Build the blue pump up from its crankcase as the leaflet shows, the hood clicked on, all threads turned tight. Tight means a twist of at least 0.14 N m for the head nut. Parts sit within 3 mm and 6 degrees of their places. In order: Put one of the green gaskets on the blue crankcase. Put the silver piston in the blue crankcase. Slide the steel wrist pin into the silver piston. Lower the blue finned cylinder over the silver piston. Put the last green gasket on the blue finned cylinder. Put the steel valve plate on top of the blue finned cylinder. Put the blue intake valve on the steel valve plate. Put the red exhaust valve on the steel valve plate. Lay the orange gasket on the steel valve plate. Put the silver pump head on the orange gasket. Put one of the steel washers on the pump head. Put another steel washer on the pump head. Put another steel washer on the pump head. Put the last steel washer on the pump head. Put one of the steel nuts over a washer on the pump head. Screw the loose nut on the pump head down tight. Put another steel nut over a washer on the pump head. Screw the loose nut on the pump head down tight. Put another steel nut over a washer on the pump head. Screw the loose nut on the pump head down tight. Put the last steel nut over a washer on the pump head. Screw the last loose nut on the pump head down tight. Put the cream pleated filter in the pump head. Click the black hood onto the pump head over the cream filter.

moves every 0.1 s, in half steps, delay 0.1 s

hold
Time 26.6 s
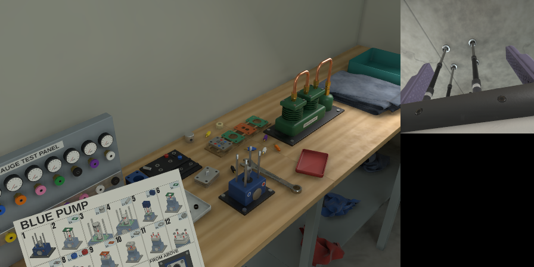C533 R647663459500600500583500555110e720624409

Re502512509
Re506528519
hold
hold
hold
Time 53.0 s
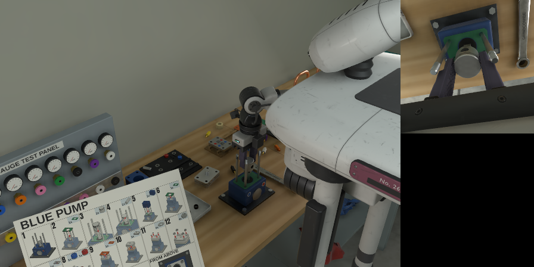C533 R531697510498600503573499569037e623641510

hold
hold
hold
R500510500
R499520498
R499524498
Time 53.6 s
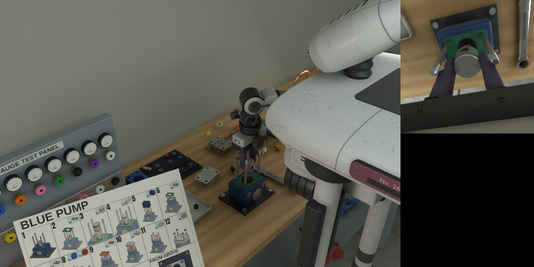C533 R531698510498600503573499569037e623642510

R500520500
R500516500
R500510500
R500506500
hold
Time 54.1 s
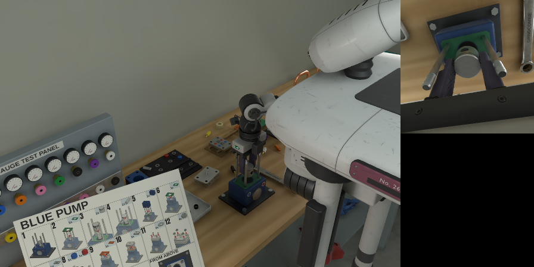C533 R531703510498600503573499569037e623644511

hold
R500502500501500502510
R500502500501500502506
hold
hold
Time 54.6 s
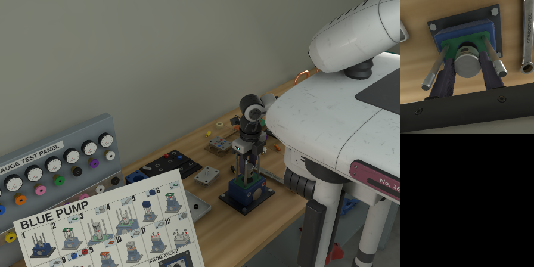C533 R531703510498600503573499569037e623644511

hold
hold
hold
hold
R500484500
R500466500
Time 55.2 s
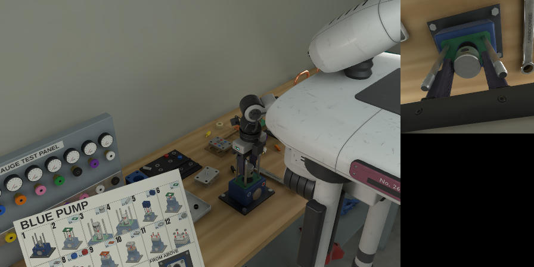C533 R531703510498600503573500569043e623644511

R500442500
R501422502
R496402505500496500500
R485394509500490500500e479450501
R454416521500488500500
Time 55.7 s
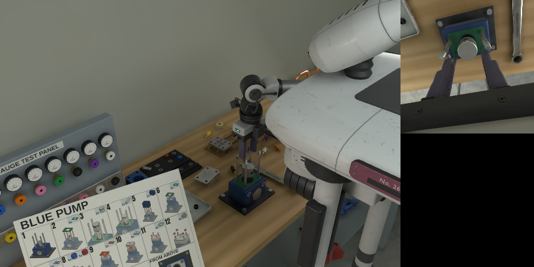C533 R530684510497600503571500570043e623638509

R424452533501488502500
R403498541501488502500
R397530543501488502503
R397548543504488502500
R398552544504488502500
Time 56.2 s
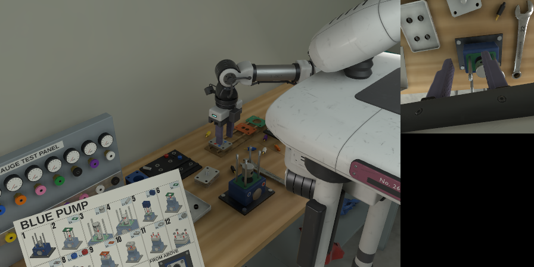C533 R510679519496600503564500577043e605631520

R398554544502488503500e409516542
R398554544502488503500
R398554544502488503500
R400554543502488503500
R398556544502488503500
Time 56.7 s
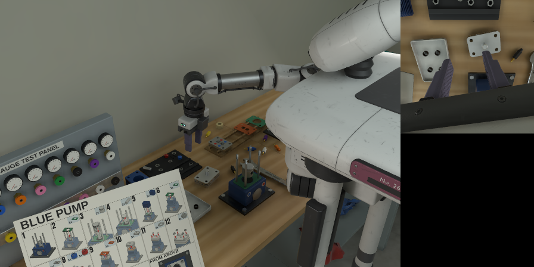C533 R484692530494600504555500583046e581636531

R398556544504488502503
R397554543504488502500
R397554543502488503504
R398554544502488503500
R401554545502488503500
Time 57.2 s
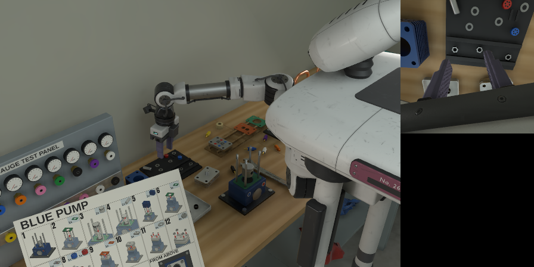C533 R458705540492600504546500589050e557645535

R411550539502490503500
R424546533502490503500
R451540523
R475534513504496502500
R491520505
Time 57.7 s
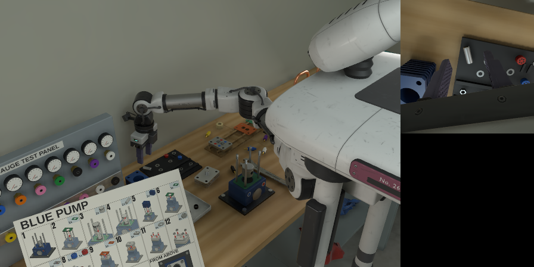C533 R440716548490599504539500592050e536653532

hold
hold
R503502501
hold
R498506501500500500470
R493514500
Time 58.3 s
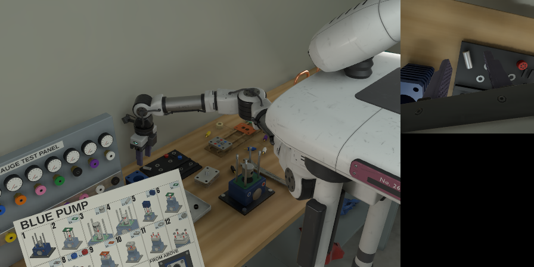C533 R440718549489599505539500592050e536655532

R490528499
R491538501
R494538501
R497530499
R500518500500502500500
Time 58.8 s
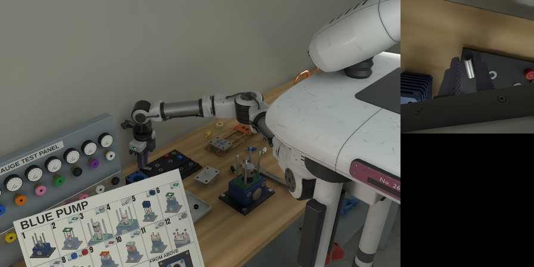C533 R438725549489599505539500592020e534658531

R500508500
hold
hold
R500500500500500500488
hold
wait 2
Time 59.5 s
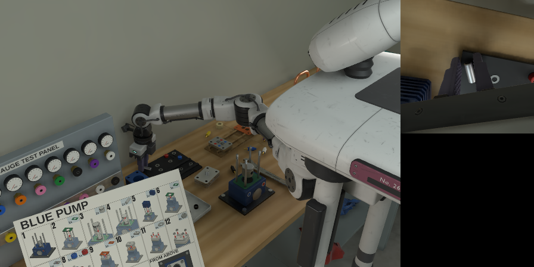C533 R438727549489599505540500592020e533660531

hold
hold
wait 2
R500486500
R504474500
R524462492500504500500
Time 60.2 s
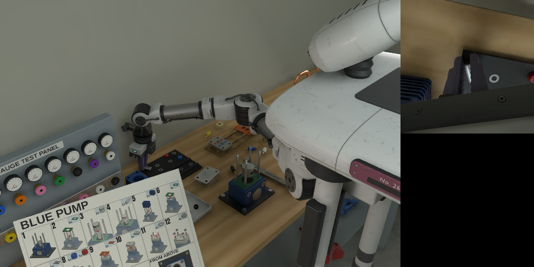C533 R438726549489599505539500592011e533659531

R549460484500508500500
R576462474500512500500
R598468468497514499500
R609472463497516499500
R611472462497516499500
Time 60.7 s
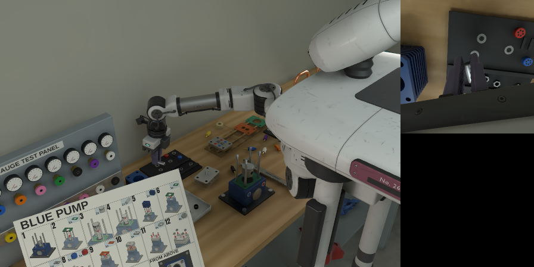C533 R454717543489599506547500588011e548652535

R612472461499516498500
R612472461499516498500
R612474461500516500500
R611474462500516500500
R611472462499516498500
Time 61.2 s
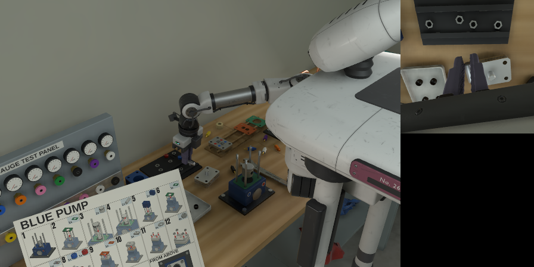C533 R482710534490599508559499581011e576645534

R611472462499516498500e607484464
R611472462497516499500
R609474463497516499500
R599476467499516498500
R585482471500514500500
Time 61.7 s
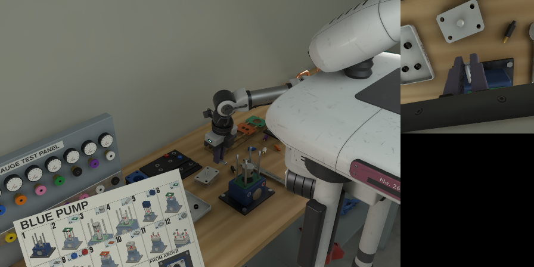C533 R510704525491599509570500572011e603640524

R558498480
R531512490499504498500
R512514497499502498500
hold
R500500500
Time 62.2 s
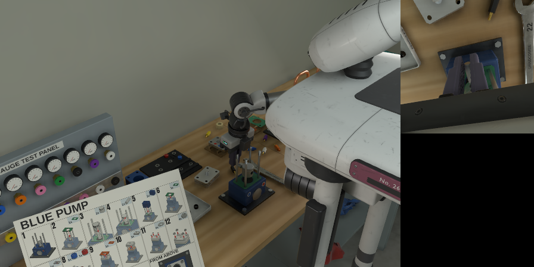C533 R521704521492599510574499568011e616640516

hold
hold
R502500499
R504500495
R507500493
R506500491
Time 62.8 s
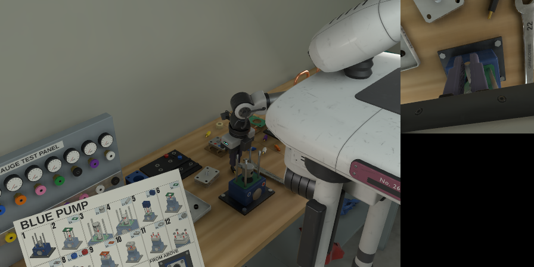C533 R521704520492599510574499568011e616640515

R509500492
R509500492
R508500490
R506500491
R506500491
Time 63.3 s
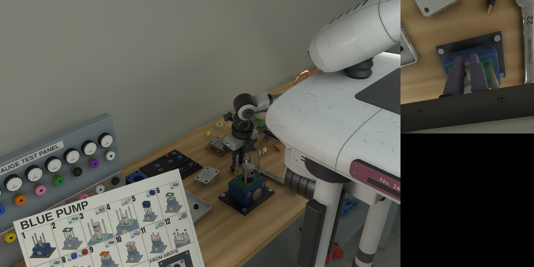C533 R523704518492599510574499568011e619640514

R509500492
R508500490
R508500490
R506500494
R503500498
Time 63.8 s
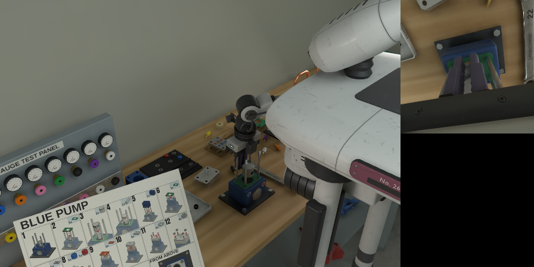C533 R525704516492599510574499568011e620640512

hold
hold
R500500500500500500510
R500500500500500500506
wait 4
R498500501498500497500
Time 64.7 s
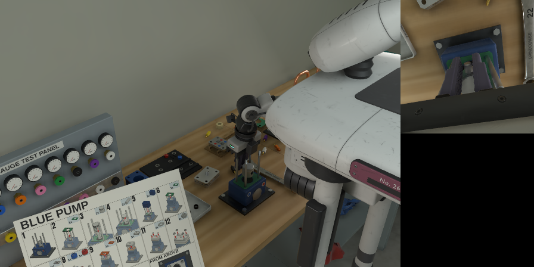C533 R526704516492599510574499568017e621640512

R496500505490500492500
R493502507483500484500
R494502509477500479500
R494502506474498476500
R496500505473498475500
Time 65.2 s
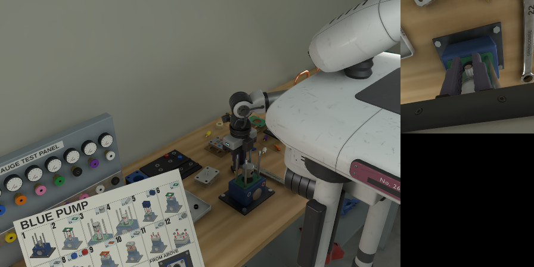C533 R524704517502600500574499568017e614639517

R496500505478500480500
hold
hold
hold
R500500500500500500484
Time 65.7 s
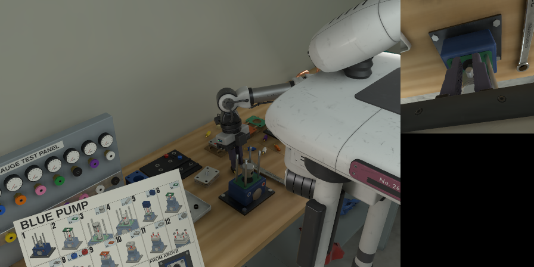C533 R524704518514598485573500568017e605638522

hold
hold
hold
hold
hold
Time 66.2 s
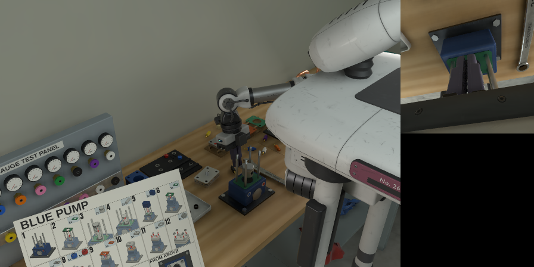C533 R524704518514598485573500568000e605638522

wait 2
R502500499
R506500494
R507500493
R508500490
R506500491
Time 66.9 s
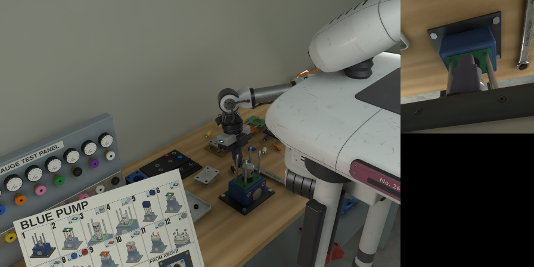C533 R525704517514598485573500568000e606638522

R508500490
R509500492
R509500492
R506500494
hold
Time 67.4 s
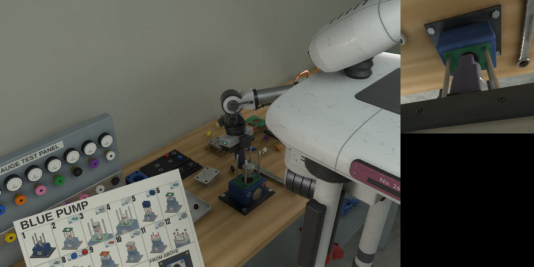C533 R527704515514598485573500568000e609638520

hold
R497500502
R494498506
R494486506
R498470504
R499448503
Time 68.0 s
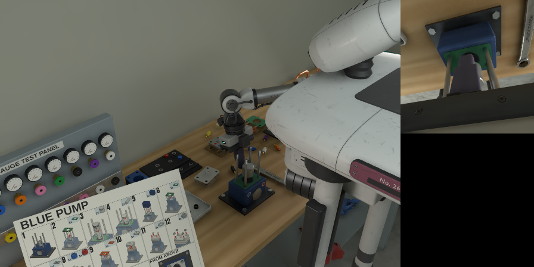C533 R526703515514598485573500568000e608638521

R501432502500502500500
R497430499503518501500
R496436500503536501500e508458479
R491444501504552502500e510458475
R487448501504564502510e512484485
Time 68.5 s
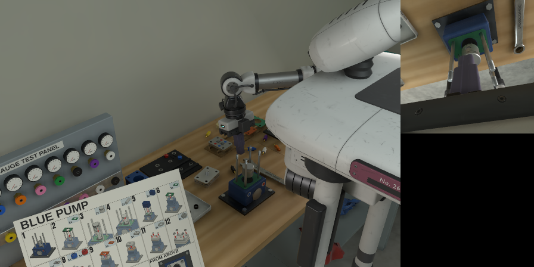C533 R525688515512598485581499559000e609630517

R479452501506570501509e503490493
R473456502506570501513e498502504
R463466504506570501500e487492506
R454478505506570501514e479502515
R448492504506570499500e468508524
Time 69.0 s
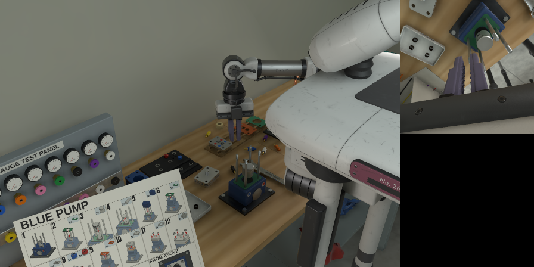C533 R520676516501599486600499505010e609627516

R445504503506570499506e462508526
R447510505506570499500e461506524
R449512505506572499505e459500521
R449514505505572497500e455504523
R449516505504570495506e450500522
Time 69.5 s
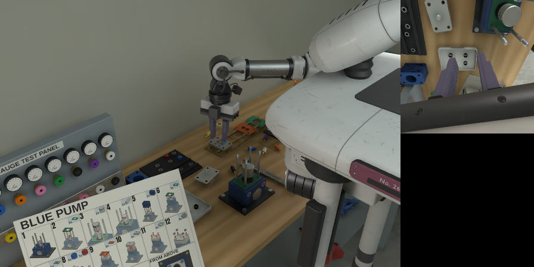C533 R506677517496600492584499446030e600628521

R451518504504570495500e446506524
R451518504504570495506e445504522
R453518503504570495500e444512523
R453520503503570493505e440512521
R453522503503572493500e443500514
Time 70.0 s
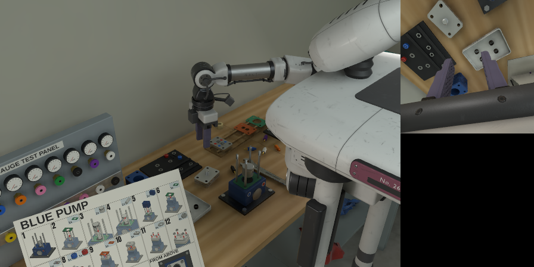C533 R494681518497600498538499407042e586629527

R453522503501572494506e442496510
R454520502501570494500e443494507
R454520502500570496506e443498507
R453522501499570494500e442518512
R453522501499570494505e444522511
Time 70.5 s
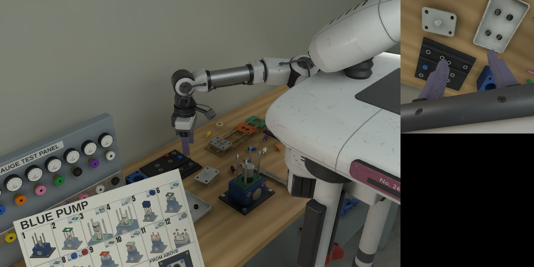C533 R482686519502600499477500403059e571629530

R453522501497570495500e447512505
R452520502497570495506e451500500
R452520502497570495500
R451522500497570495506
R452522499496572498500
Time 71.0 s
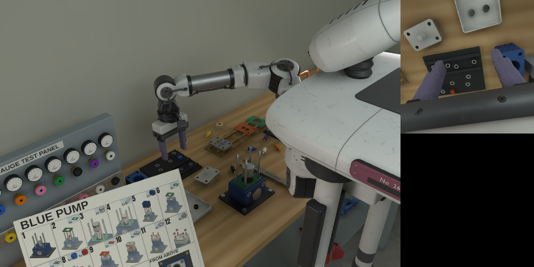C533 R470691519505600494425500434070e557631531

R452522499494570499505
R452520502494570499500
R450522503494570499506
R449522501496570500500
R450522498494570501506
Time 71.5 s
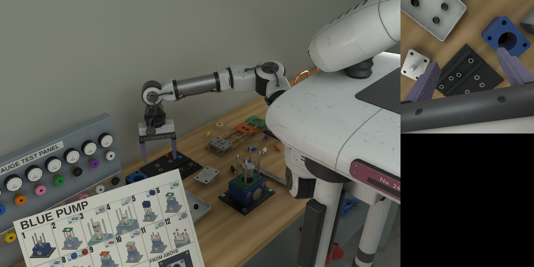C533 R458697519502599487401500490087e547632530

R451520500494570501500
R450522503494570501503
R450522503495570503500
R453524503495568503500
R464526503498552504500
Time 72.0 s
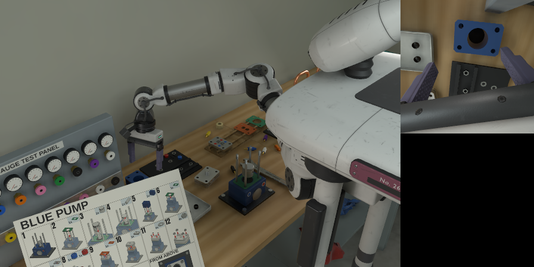C533 R445703519491598484413500549096e540634529

R479526501499534503500
R492518498498516501500
R497506499500506500500
hold
hold
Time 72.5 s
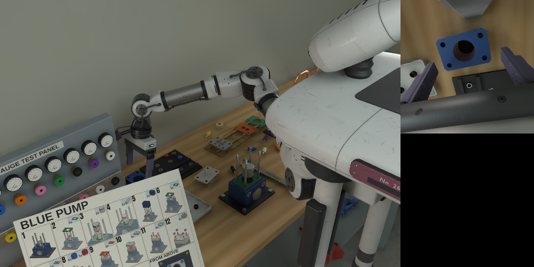C533 R439707520485598485430500571096e537635529

hold
R499508494
R497516488500498500500
R495530484
R496540486500498500500
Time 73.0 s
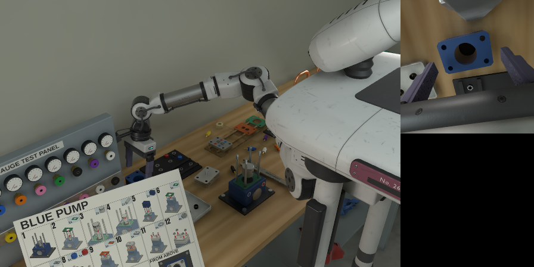C533 R439709518485598485429500571096e537635529

R497546492
R501542497
R500532500
R500522500
hold
